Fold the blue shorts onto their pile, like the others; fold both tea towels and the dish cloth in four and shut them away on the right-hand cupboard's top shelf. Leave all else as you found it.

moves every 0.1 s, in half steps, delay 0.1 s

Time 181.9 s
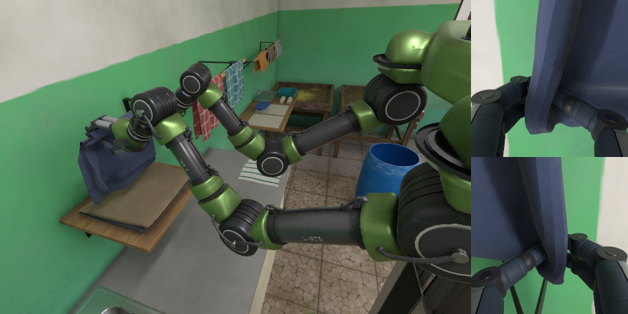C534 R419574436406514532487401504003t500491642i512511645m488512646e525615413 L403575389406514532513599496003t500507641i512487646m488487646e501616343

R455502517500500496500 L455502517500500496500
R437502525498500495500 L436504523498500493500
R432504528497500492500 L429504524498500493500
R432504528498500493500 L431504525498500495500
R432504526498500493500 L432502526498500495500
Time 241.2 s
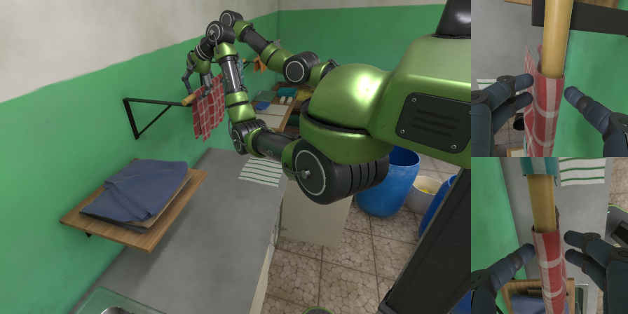C534 R476578524495600502594505465032t500475645i512524646m488524647e556557464 L458578475478597509409476534034t500525645i512474646m488474646e507596415

Rt500504500i500495500m500495500 Lt500496500i500505500m500505500
Rt500504500i500495500m500495500 Lt500496500i500505500m500505500
Rt500505500i500495500m500495500 Lt500496500i500505500m500505500
Rt500505500i500495500m500495500 Lt500495500i500505500m500505500
Rt500501500i500494500m500494500 Li500506500m500505500
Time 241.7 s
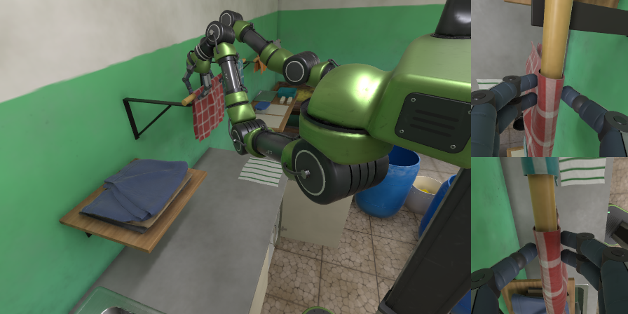C534 R476578524495600502594505465023t500479646i512518647m488518647e556557464 L458578475478597509409476534023t500520646i512480647m488481647e507596415

Rt500501499i500493499m500493499 Lt500499500i500507500m500506500
Ri500492499m500492499 Lm500507499
R504502495i500492499m500492499 Lt500499499i500503499m500508499
Ri500497499m500497499 Lm500508499
Rt500508498i500494498m500494498 Lm500508499
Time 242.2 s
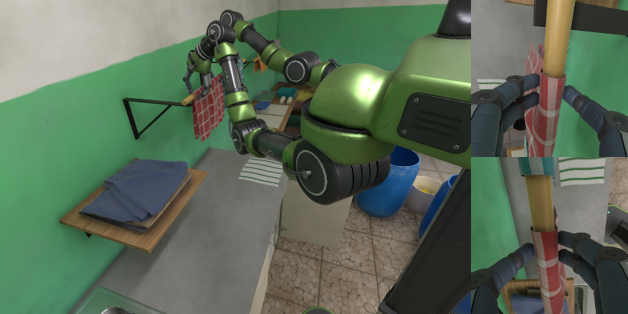C534 R476577523495600502594505465022t500476646i512515648m488515648e556557464 L458578475478597509409476534022t500522647i512482648m488483648e507596415

Rt500512496i500491496m500491496 Lt500495498i500506498m500505498
Rt500515495i500488495m500488495 Lt500491497i500509497m500508496
Lt500487496i500512496m500511495
Lt500487495i500513496m500512495
hold
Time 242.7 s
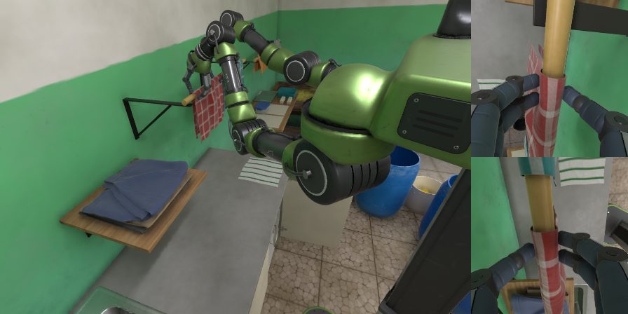C534 R476578523495600502594505465021t500477646i512515648m488515647e556557464 L458578475478597509409476534021t500521646i512482647m488483648e507596415

hold
Lt500488496
hold
R501498496 L499496497
R501496496 L499492497
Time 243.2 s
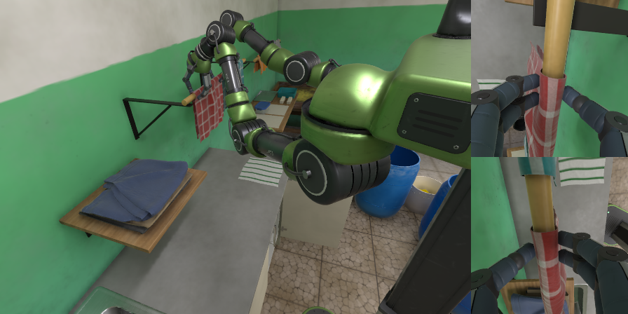C534 R476578523495600502594505465021t500477646i512515648m488515647e556557464 L458578475478597509409476534021t500520645i512482647m488484648e507596415

R501494496 L500490496
R501490496m500488496 L501488496
R504488495 L501486496
R504486495 L501486496
R504484495 L504484495
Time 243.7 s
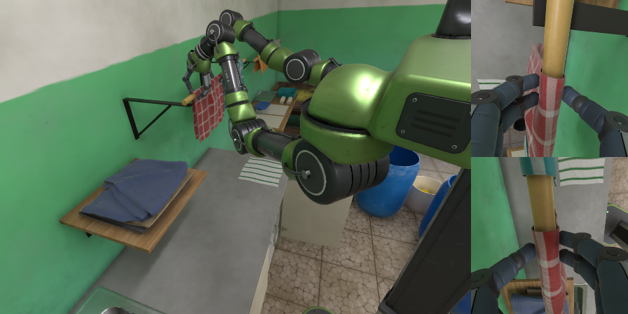C534 R476577524496600501594504465021t500478646i512516648m488516648e556556463 L458577475478597508409476534021t500520645i512482648m488483648e507595415

R504484495 L504484495
R505482493i500487495 L504486495
R505486493 L501490496
R502496494 L499496497
R500502496 Lt500495499
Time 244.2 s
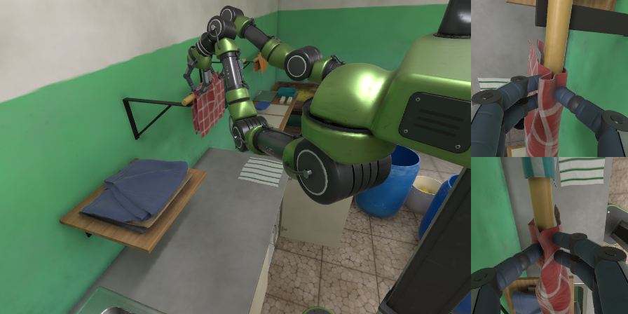C534 R477574523495600502594506465006t500486643i512509645m488509646e556553463 L459574475477597509409475534006t500513643i512489646m488490645e507594416

R500500496t500504499i500496499m500495498 L496500499i500506498m500505499
R501500496 L498498499
R501498496 Lt500496499
R501498496i500496499m500495498 L499498497i500507498m500506498
Rt500503499
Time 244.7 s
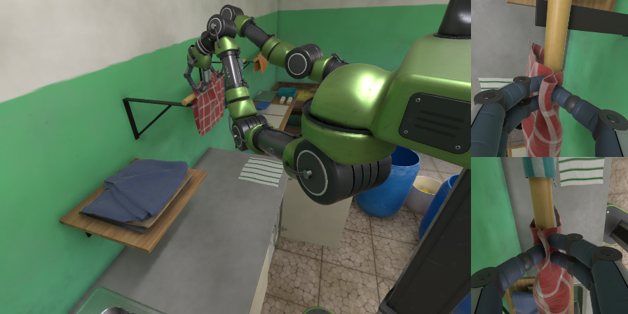C534 R477573523495600502594505465001t500489642i512506644m488507645e556551463 L459573475478597509409476534002t500510643i512491645m488492645e507593416

Lm500506498
Ri500496499 Lt500496498
hold
hold
Rm500496499 Li500507498
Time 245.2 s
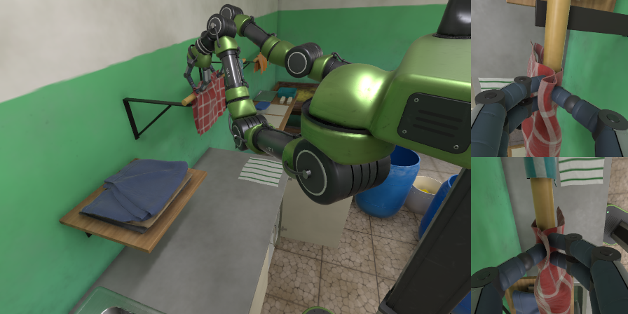C534 R476573524495600502594505465000t500489642i512506645m488506645e556550463 L459573475477597509409476534001t500510643i512491646m488493645e507592416

Rt500504499
hold
Ri500496498m500495498
Ri500495498
hold
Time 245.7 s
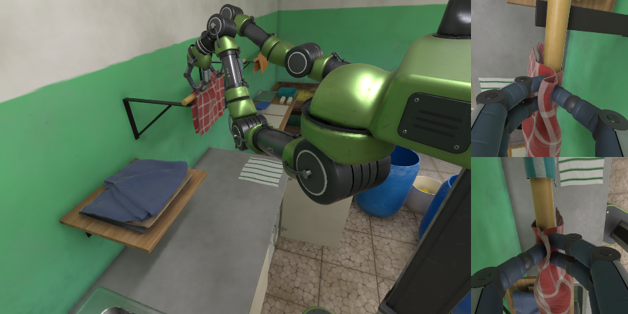C534 R476573524495600502594505465000t500489643i512506645m488506645e556550463 L459573475477597509409476534001t500510643i512492646m488493645e507593416

hold
hold
hold
hold
hold
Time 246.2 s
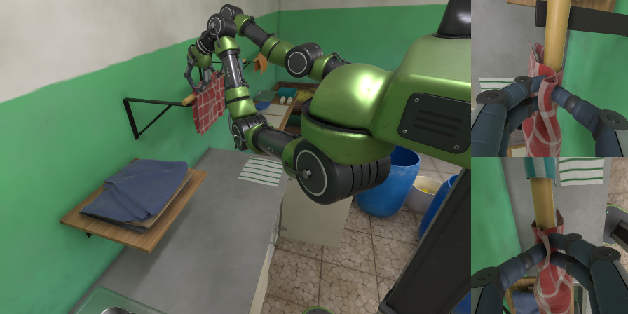C534 R476573524495600502594505465000t500489643i512506645m488506645e556550463 L459573475477597509409476534001t500510643i512492646m488493645e507592416

hold
hold
R502498494 L499500497
Rt500510496i500491496m500491496 L499498497t500490496i500510496m500509497
R503494493t500514494i500488495m500488495 L499494497t500486494i500514494m500512495
R505492493i500488494m500487494 L499492497t500486493m500512494
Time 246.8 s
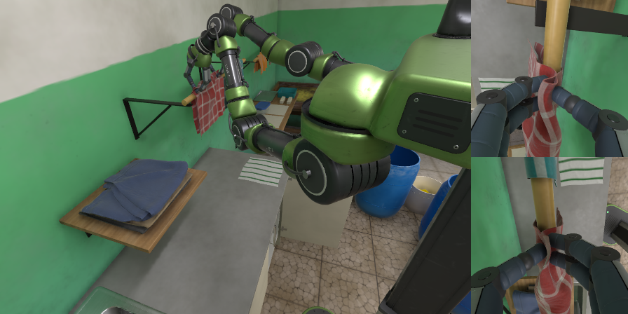C534 R476573524495600502594505465000t500489643i512506645m488506645e557549463 L459573475477597509409476534000t500510643i512492646m488494645e507592416

R505486493500500504500 L501488498501500503500t500486493i500513494m500513494
R508480495503500508500t500514493i500488494 L503482497500500504500
R512472492504500512500 L508472497502500507500
R515464493505500515500 L510462497503500508500
R515456493505500515500 L511454498503500508500
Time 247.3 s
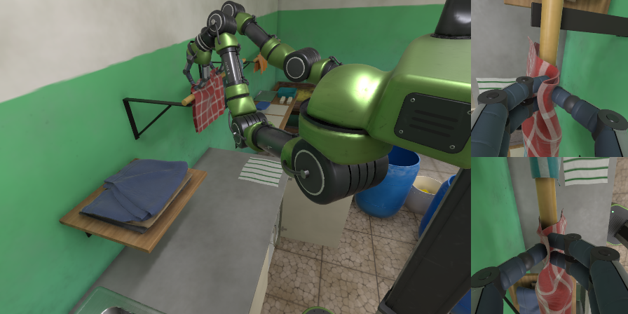C534 R476569523490599504593510465000t500489643i512505645m488505645e556554464 L459569475475596509410473534000t500509642i512493645m488494645e508591417

R517450496507500515500 L513448499503500508500
R519446494507500515500 L515444499502500507500
R521444495507500515500 L518444498502500507500
R525442497505500515500 L522440500502500505500
R529440498505500515500 L524440498502500505500
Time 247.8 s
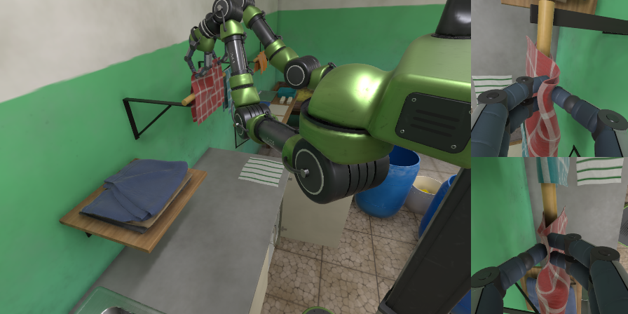C534 R479559523480598508591522466000t500489643i512505645m488505645e557561466 L461559476470595511411468533000t500509642i512493645m488494645e510584419

R532440499505500515500 L528438500
R535440498503500514500 L530438499501500503500
R537440497504500512500 L534440500501500503500
R537442497503500510500 L537440499
R542444497503500508500 L539444498501500503500
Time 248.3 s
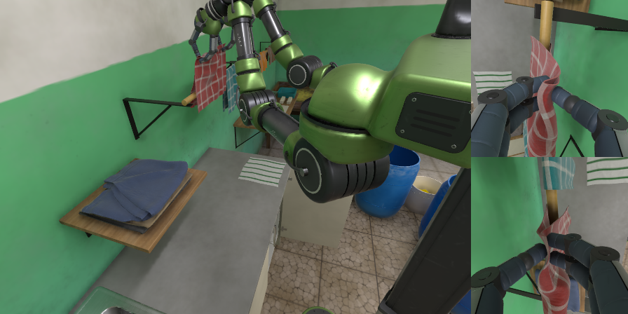C534 R486545524469594512588534467000t500489643i512505645m488505645e560562469 L468545476468594512412465533000t500509642i512493645m488494645e514574422

R543446495 L542444497503500503500
R544448495 L544448495
R546450496 L547452494501500503500
R547454494 L547456494
R548458492501500503500 L547460494
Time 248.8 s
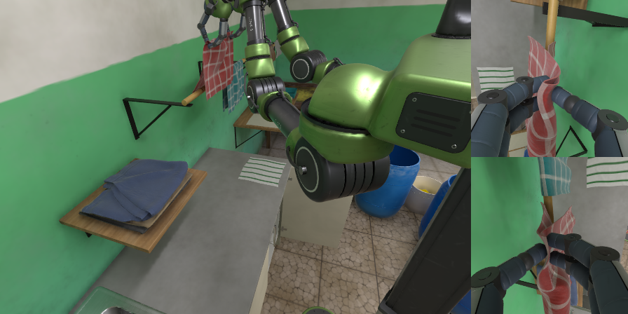C534 R495534524466593513587536467000t500489643i512505645m488505645e564558472 L477534476466593513413463533000t500509642i512493645m488494645e520566424

R548466492 L547466494
R546474492 L546472492
R544482491 L547482490
R544488491 L543488488
R540494490 L540492490
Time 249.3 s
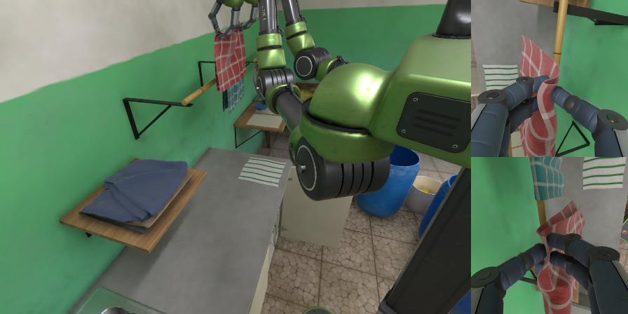C534 R505528523465593513587538468000t500489643i512505645m488505645e568556475 L486528476466593513413463532000t500509642i512493645m488494645e527560425

R534494489 L534494489
R523496491 L523496491
hold
hold
hold
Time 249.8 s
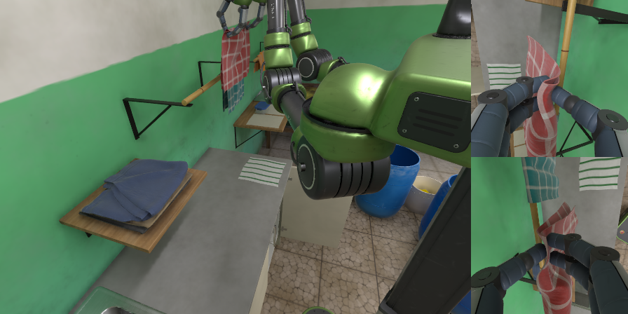C534 R511527523465593513587538467000t500489643i512505645m488505645e570558477 L493527475466593513413463533000t500509642i512493645m488494645e532560426

hold
hold
R498496493 L500498494
R496494494 L501498492501500503500
hold
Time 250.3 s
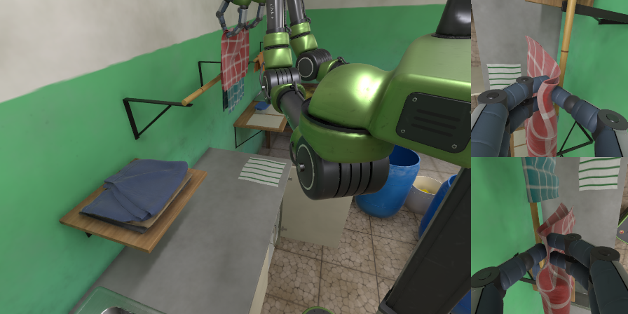C534 R511527522465593513587537468000t500489643i512505645m488505645e570558477 L492527475466593513413463533000t500509642i512493645m488494645e532560426

hold
hold
hold
L500498494
L500498494
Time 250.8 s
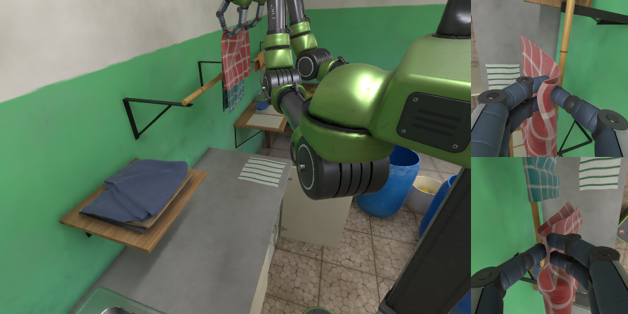C534 R510527522465593513587537468000t500489643i512505645m488505645e570557477 L492527475465593513413462532000t500509642i512493645m488494645e532560426

hold
hold
hold
R500498494
hold
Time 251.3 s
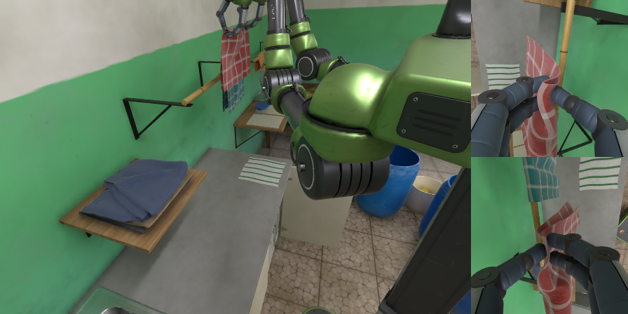C534 R510527522465593513587537468000t500489643i512505645m488505645e570558477 L493527474465593513413462532000t500509642i512493645m488494645e532560426

hold
hold
hold
hold
hold
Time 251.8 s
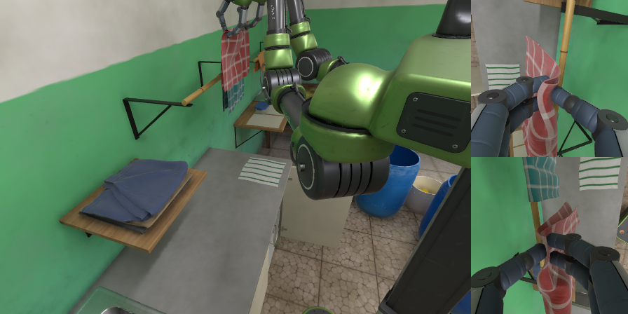C534 R510527522465593513587537468000t500489643i512505645m488505645e570558477 L493527474465593513413462532000t500509642i512493645m488494645e532560426

hold
hold
hold
hold
hold
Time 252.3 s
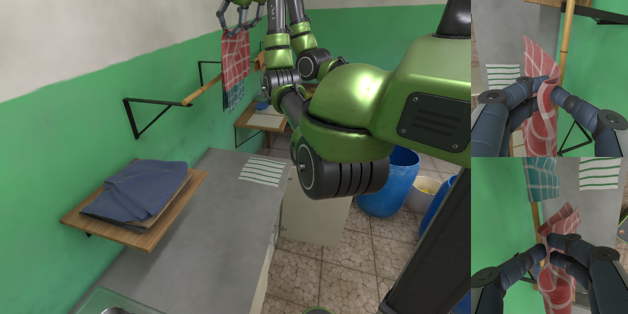C534 R510527522465593513587537468000t500489643i512505645m488505645e570558477 L493527474465593513413462532000t500509642i512493645m488494645e532560426

R500514494 L500514494
R500530494 L500532494
R498546493 L498548493
R498554493 L498554493
R499560491499500502500 L499560491
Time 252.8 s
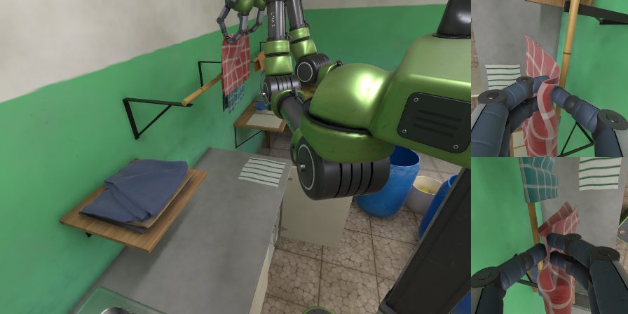C534 R510532522465593513587538468000t500489643i512505645m488505645e569562477 L493532474465593514413462532000t500509642i512493645m488494645e532565426

R499564491 L499564491499500502500
R501570492501500503500 L499570491
R502572490 L500572489501500503500
R500578489 L500578489
R498580489501500503500 L500580489501498503500
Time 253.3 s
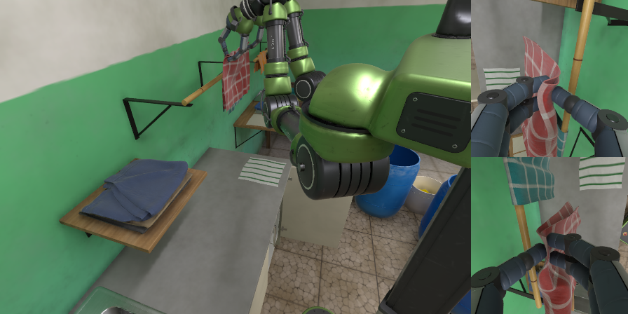C534 R510547521463592514586539468000t500489643i512505645m488505645e570578476 L492547473464592514414461532000t500509642i512493645m488494645e532580425

R497584490 L497586490
R497588490501500503500 L497588490500500504500
R495590490502500505500 L495590490502500505500
R494592487502500507500 L494592487502500507500
R492594486503498508500 L492594486503500508500
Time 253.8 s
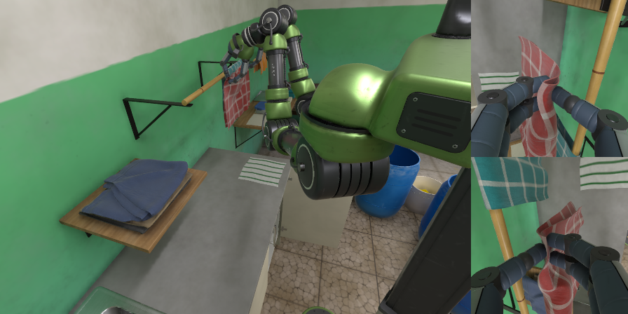C534 R510565520462591514585541468000t500489643i512505645m488505645e572596473 L492565472461591514415459532000t500509642i512493645m488494645e533598420

R489596485503498510500 L491596484503500510500
R487596484504500512500 L487598482504500512500
R483598483506500513500 L485598484506500513500
R483598483505500515500 L483598483505500515500
R481598482507500515500 L481598482507500515500
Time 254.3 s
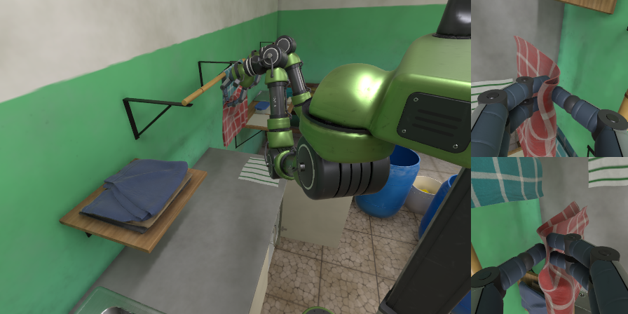C534 R507586518454587517582548470000t500489643i512505645m488505645e577616464 L489586470455587517418451530000t500509642i512493645m488494645e534619410

R481598482506500517500 L479598481506498517500
R479598483506500517500 L480598484506498517500
R478598485506500517500 L480596486506500517500
R477596487508500518500 L479596488506500519500
R477594487507500520500 L477594487507500520500
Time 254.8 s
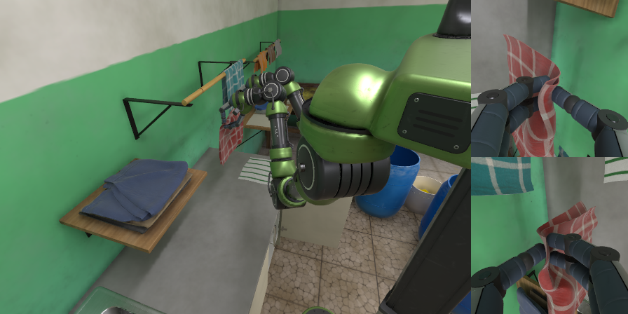C534 R502610515443579521575561472000t500489643i512505645m488505645e586634452 L484610467443579521425439527000t500509642i512493645m488494645e536637393

R476592489507500520500 L477594487507500520500
R478590490506498517500 L476592489508500518500
R478590490506498517500 L478590491506500517500
R479588492505500515500 L479586492505500515500
R479586494505500515500 L481584495505500515500
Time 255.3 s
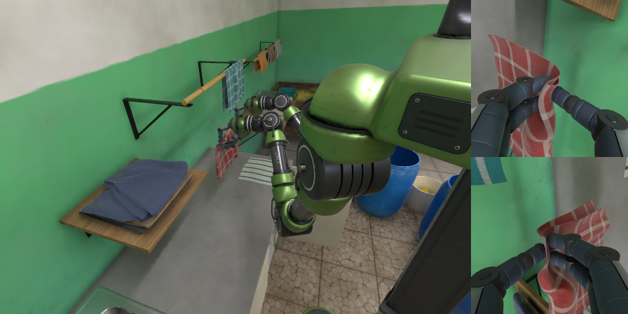C534 R496630513433570524566572477000t500489643i512505645m488505645e594646440 L479630466432569525435428524000t500509642i512493645m488494645e537649376

R481580495506500513500 L481580495506500513500
R482576495504500512500 L482576495505500510500
R484570496505500510500 L484572496505500510500
R486568497503500510500 L486568497503500510500
R487564499503500510500 L486564497503500508500
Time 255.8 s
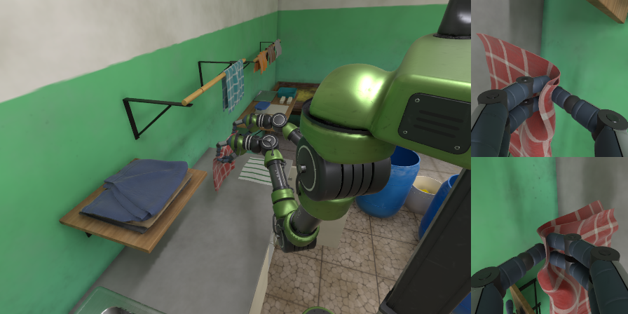C534 R492647513427563526559578479000t500489643i512505645m488505645e599650433 L475647465426562527441422521000t500509642i512493645m488494645e537654366

R488560498503502508500 L486558497503500508500
R488554498503502508500 L487552499
R490544498 L490546498502500505500
R494528498 L494530498
R499512497501500503500 L497514497501500503500
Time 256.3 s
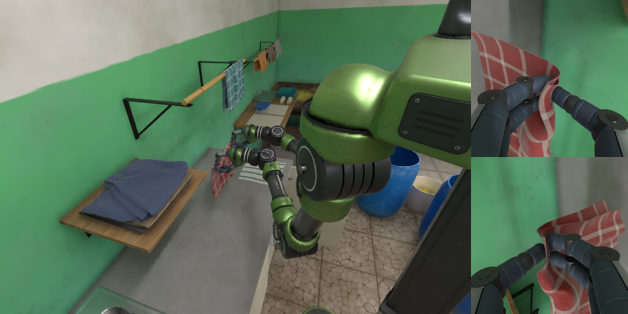C534 R489659513424558528555581480000t500489643i512505645m488505645e600651431 L472659465423558528445419519000t500509642i512493645m488494645e537655362

hold
hold
R501498498
hold
hold
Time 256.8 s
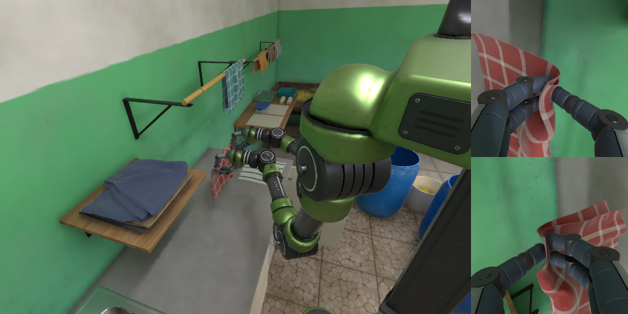C534 R489660513423557528554582480000t500489643i512505645m488505645e600651431 L471660465423557528446418519000t500509642i512493645m488494645e537655361

hold
hold
L503498499
R503496499
hold
L503498499
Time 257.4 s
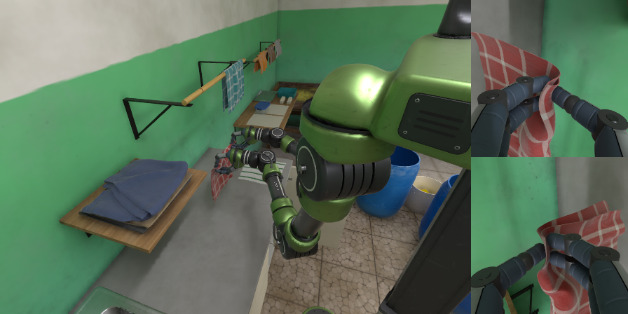C534 R489660513423557528554582480000t500489643i512505645m488505645e600651431 L472660465423557528446418519000t500509642i512493645m488494645e537655361

hold
hold
hold
R500498496
R498498495 L498498495 B500499500
R497498492 L497498492 B500497499
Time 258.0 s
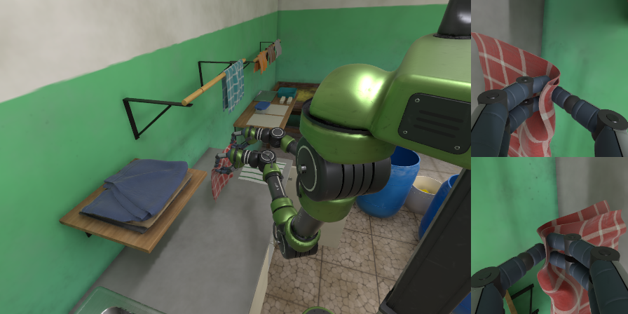C534 R489660513423557528554582480000t500489643i512505645m488505645e600651431 L472660466423557528446418519000t500509642i512493645m488494645e537655362

R495498490 L493500489 B501496499
R493498489500498500500 L494498487 B501495499
R490498486 L490498486 B502494499
R487498482 L489498483 B502493499
R484498479 L486498480500498500500 B502492498
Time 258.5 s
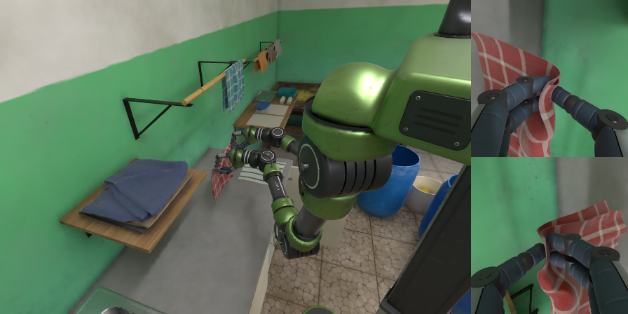C534 R489660514423557528554582481000t500489643i512505645m488505645e601651432 L472660466423557528446418519000t500509642i512493645m488494645e538656362

R483498477 L483500477 B502491498
R482496474 L483498472 B502490498
R480496473500498500500 L481498471 B502489498
R477498470 L479498471 B502488498
R476498467 L478498468500498500500 B503488497
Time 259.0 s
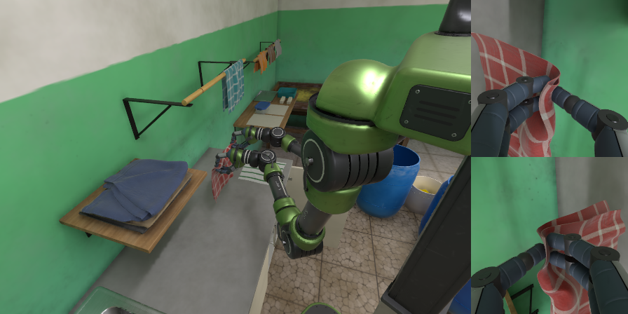C534 R489660514423558528554582480000t500489643i512505645m488505645e604651435 L472660466423558528446418519000t500509642i512493645m488494645e541657363

R474498467 L477500465 B503487497
R470498465 L475498465499498502500 B504486497
R469498463500498500500 L474500462499498502500 B504485497
R470498461 L472498461 B504485497
R470498461 L472498461500498500500 B503484497
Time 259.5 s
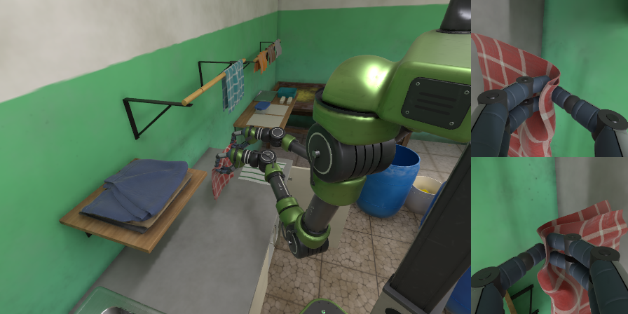C534 R489660514423558528554582480000t500489643i512505645m488505645e607651439 L472660466423557528446418520000t500509642i512493645m488494645e546658364

R469496458500498500500 L471498459 B503484497
R468496460 L471498457500498500500 B503484496
R467496457 L471498457 B504483496
R466498459502498501500 L470498456500498500500 B504483497
R466498459 L468498460502498501500 B504483497
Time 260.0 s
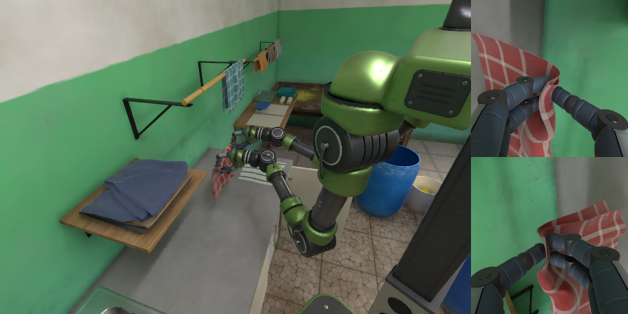C534 R490660514423558528554582480000t500489643i512505645m488505645e611651444 L472660466423558528446418520000t500509642i512493645m488494645e552659366

R468500460500498500500 L469498458 B504484496
R467498457500498500500 L470498456500498500500 B504483496
R469498458 L471498457 B504484497
R469496458499498502500 L471498459499498502500 B503484497
R470496461 L473498460499498502500 B503484497
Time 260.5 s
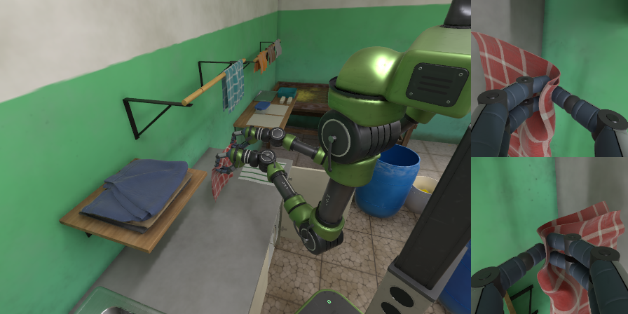C534 R489660514423558528554582481000t500489643i512505645m488505645e615650449 L472660466423558528446418519000t500509642i512493645m488494645e558659369

R470496461500498500500 L472498461 B503484497
R471498463 L474498462500498500500 B504485497
R473498464500498500500 L475500465 B504486497
R472498466 L475498465500498500500 B503487497
R474498467500498500500 L476498467500498500500 B503488497
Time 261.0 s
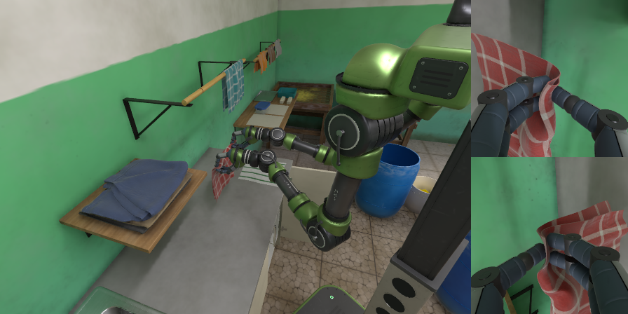C534 R489660514423557528554582480000t500489643i512505645m488505645e618649454 L472660466423557528446418520000t500509642i512493645m488494645e565660372

R478496468 L478498468 B503488497
R480494469 L482498469 B502489498
R482496474 L484498475 B502490498
R484496475500498500500 L486496475502498501500 B502491498
R485498477 L486498480 B502492498
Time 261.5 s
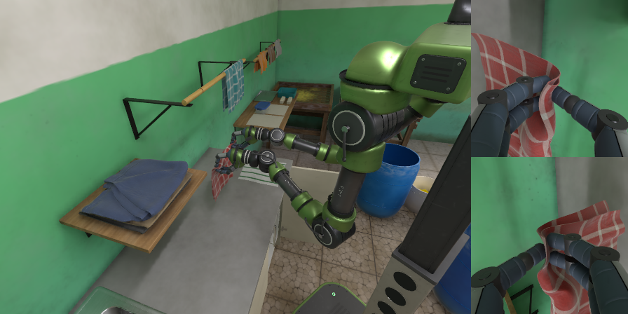C534 R489660514423558528554582480000t500489643i512505645m488505645e619648457 L472660466423558528446418520000t500509642i512493645m488494645e570660375

R487498482 L487498482 B501493499
R489498485 L489498483 B501494499
R490496486 L493498485 B501496499
R494496487 L496498488 B501497499
R497496490 B501498500
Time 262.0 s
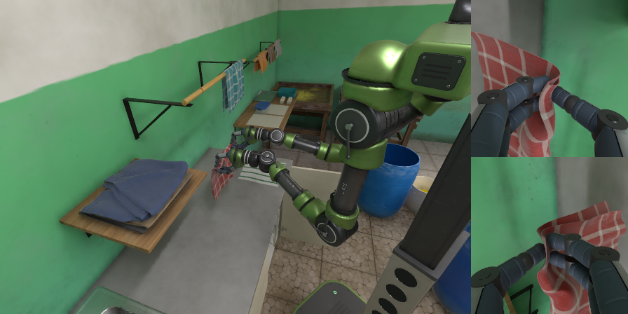C534 R489660514423558528554582481000t500489643i512505645m488505645e620647459 L472660466423557528446418519000t500509642i512493645m488494645e573660377

L500500496
hold
hold
hold
hold
hold
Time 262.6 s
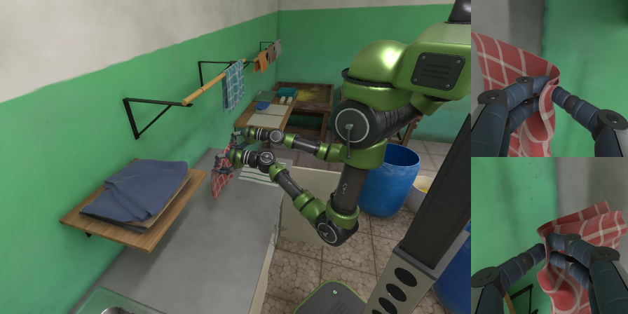C534 R488660513423558528554582481000t500489643i512505645m488505645e620647459 L471660465423557528446418519000t500509642i512493645m488494645e573660377

hold
hold
hold
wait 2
R497504497499498497500 L501504498499498497500
R493510497498496493500 L497512497498496493500
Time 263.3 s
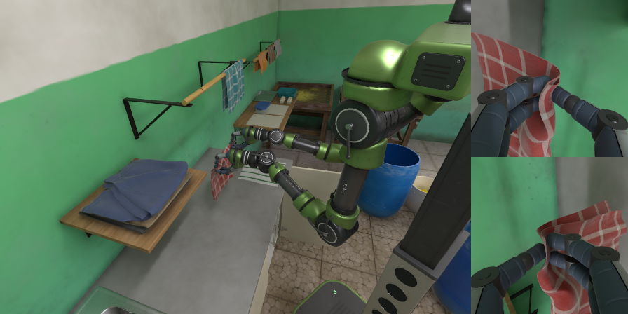C534 R489660513423558528554582481000t500489643i512505645m488505645e620647459 L471660465423557528446418519000t500509642i512493645m488494645e573660377

R485516499497494490500 L495518496497494490500
R483520500496494488500 L493520495496494488500
R481522499496494488500 L493522495496494488500
R482524497496494488500 L491522495496494488500
R482524497496494488500 L492526493494492487500
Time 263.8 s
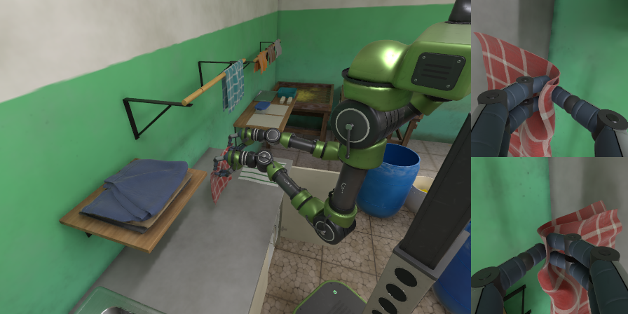C534 R485664513427564524561577481000t500489643i512505645m488505645e616644461 L470665465426563524439423519000t500509642i512493645m488494645e572660379

R480526497494492487500 L490528492495492485500
R478528496495492485500 L490530492495492485500
R477530498497492486500 L488530493497492486500
R476532495497492486500 L488532493496492488500
R476534495496492488500 L488534491496492488500
